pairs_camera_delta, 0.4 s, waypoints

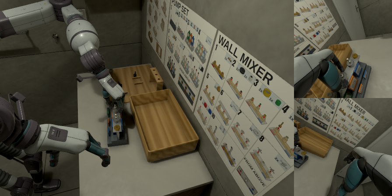R -195 178 533, -2 72 69, 99 -7 10, 119, tips 21 -14 152, 30 130 154, 6 130 154. L -159 48 922, -5 73 68, -88 -35 32, 17, tips 21 -32 154, 23 -84 155, 9 -55 79. Camera 1711, 2 -72 -69

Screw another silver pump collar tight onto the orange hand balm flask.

R: position x=+1 y=+0 z=+0 thumb thumb_x=+0 thumb_y=+0 thumb_z=+0 index index_x=+0 index_y=+0 index_z=+0 middle middle_x=+0 middle_y=+0 middle_z=+0 | L: position x=+0 y=+1 z=+3 rotation rx=+1.9 ry=-31.6 rz=-29.8 grip=+3 thumb thumb_x=+1 thumb_y=+3 thumb_z=+0 index index_x=+0 index_y=-1 index_z=+0 middle middle_x=+0 middle_y=+2 middle_z=+8
